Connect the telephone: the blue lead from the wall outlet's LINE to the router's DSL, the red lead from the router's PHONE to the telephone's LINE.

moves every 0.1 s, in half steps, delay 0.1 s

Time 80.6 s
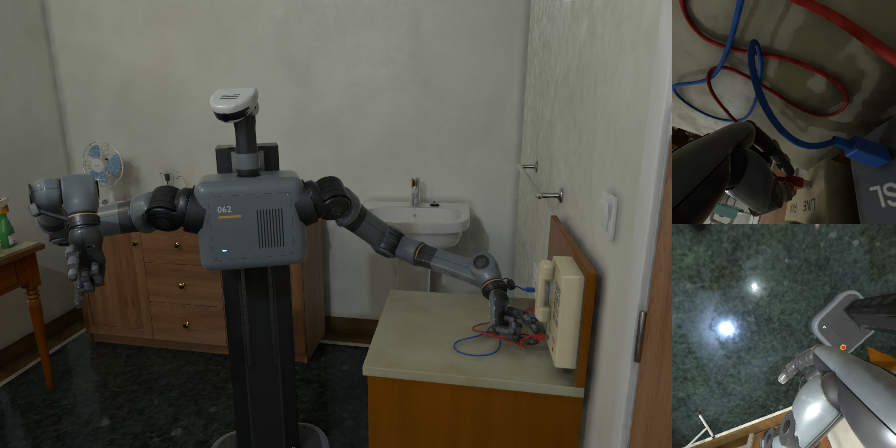C515 R364596499527544414493590544041t517507624i527585625m506544575r487540567e312589592 L616649540553505416550418527000t513463622i524444624m506455563r486457556e537621643

L520496499494510515500t508476490
L521494493496502515500
L521496491498500510500
L519496491
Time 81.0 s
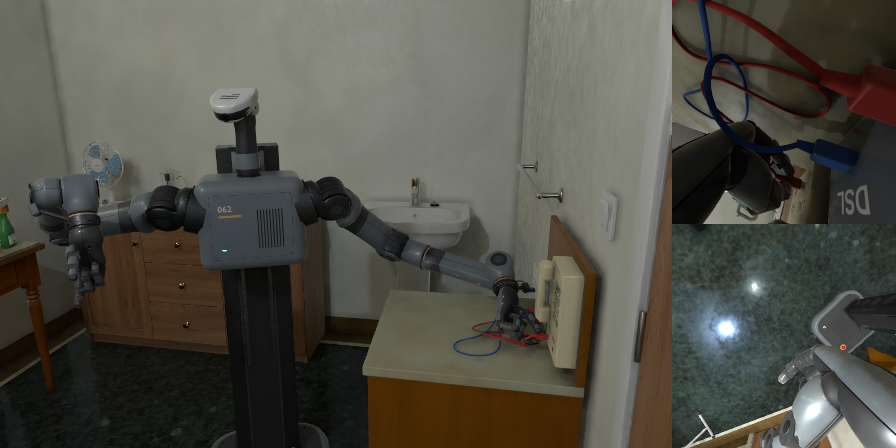C515 R364596499527544414493590544041t517507624i527585625m506544575r487540567e312589592 L618649541545507411560424525000t511461621i524443624m506455563r486457556e541621639

hold
L511498494500498500500t511478491
hold
hold
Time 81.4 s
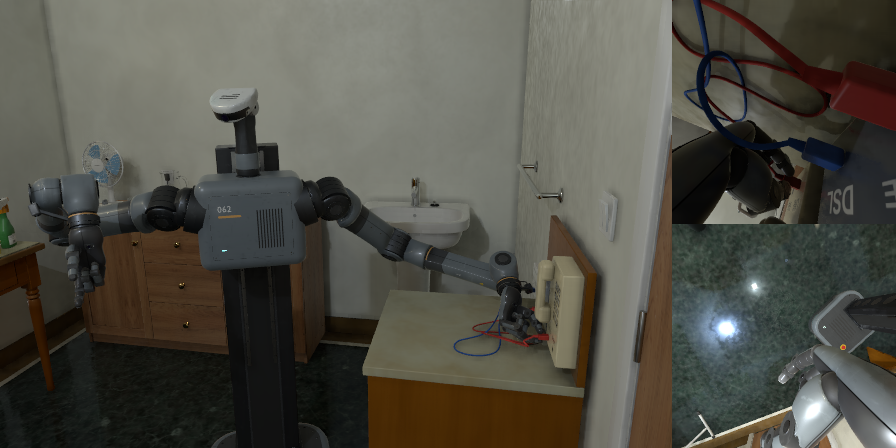C515 R364596499527544414493590544041t517507624i527585625m506544575r487540567e312589592 L619649540545508411561425525000t511460621i524443624m506455563r486457556e542621638

L502500498510500472500
L496502501519498451500
L494502501514498461500
L494502501t510477490i498526486
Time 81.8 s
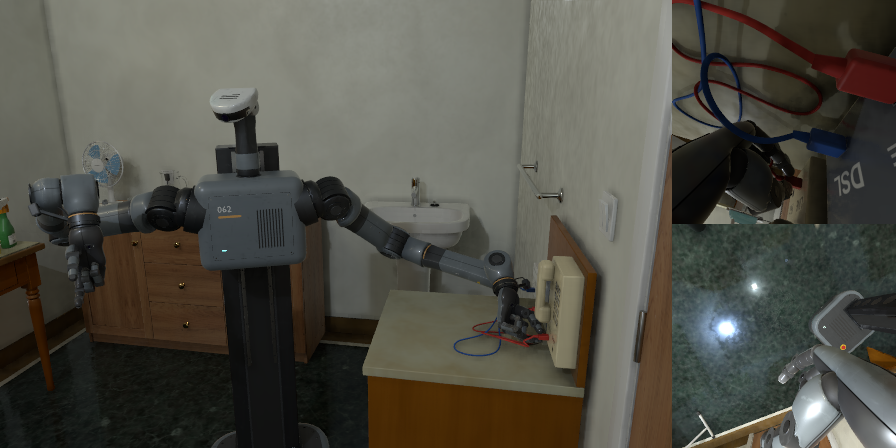C515 R365596499527544414493590544041t517507624i527585625m506544575r487540567e312589592 L619649540548505412544412518000t513462622i524443624m506455563r486457556e540619643

hold
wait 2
L500500500t506481493i498520491
L502500500t502493498i499507497
Lt500501500i500499500
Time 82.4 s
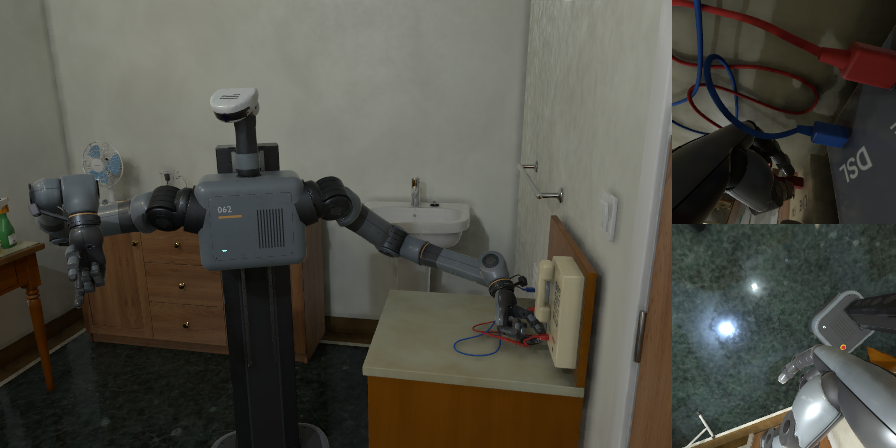C515 R365596499527544414493590544041t517507624i527585625m506544575r487540567e312589592 L618649540548505412541411518000t514463623i524443624m506455563r486457556e540619643

Lt500501500i500499500
Lt501502500i500499500
Lt501502500i500498500
Lt502507500i501494500m500500502r500501502
Lt503510500i501491500m500500506r500501505
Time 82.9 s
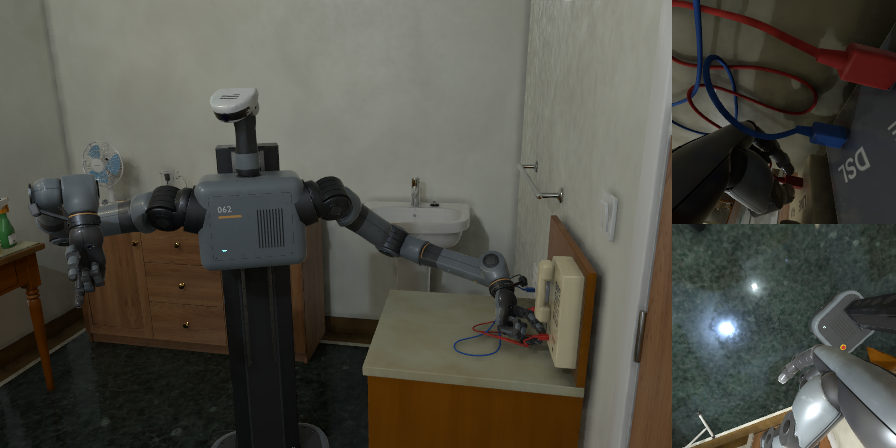C515 R365596499527544414493590544041t517507624i527585625m506544575r487540567e312589592 L619649540548505412541411518002t514466623i525440625m506455563r486457556e540619643

Lt502508500i500494500m500502507r500501505
Lt501504500m500501508r500501505
Lr500501505
L498500502t501500501m500499504r500501504
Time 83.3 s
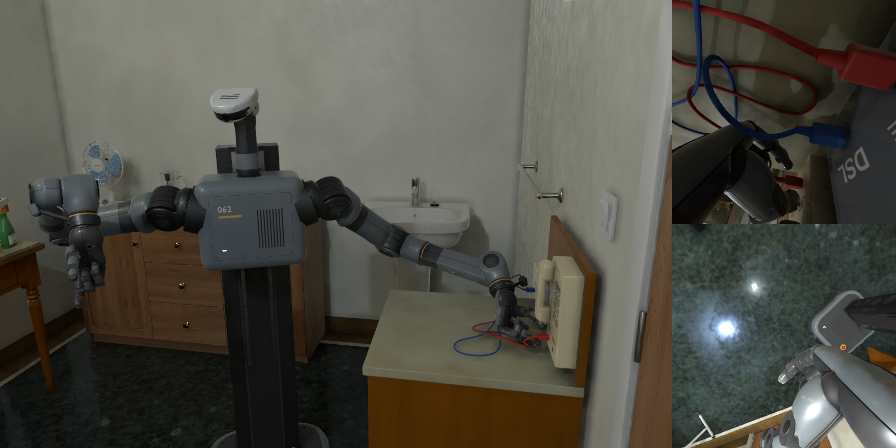C515 R365596499527544414493590544041t517507624i527585625m506544575r487540567e312589592 L619649540548505412541411518013t516475623i525433625m506457572r487459562e540619643

L492498515r500501503
L485496531
L474488544m500500501r500500501e469498537
L467476552t500501500i500498500
